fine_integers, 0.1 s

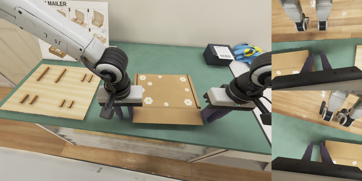R 372 -225 806, 0 6 -100, -12 99 6, 29. L 334 80 806, 1 -5 -100, -12 99 -6, 30. Base. Head 9 53. Camera 143 12 1234, 60 10 -79, 16 -99 0
37218,-22528,80607,-1948,31291,985,2939,33391,7960,80644,-1891,31288,-866,2969,0,0,0,1588,9168

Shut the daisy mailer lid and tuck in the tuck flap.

37256,-22677,80763,-1957,31354,323,2950,33384,8017,80895,-1884,31329,-310,3000,0,-2,3,1593,9167
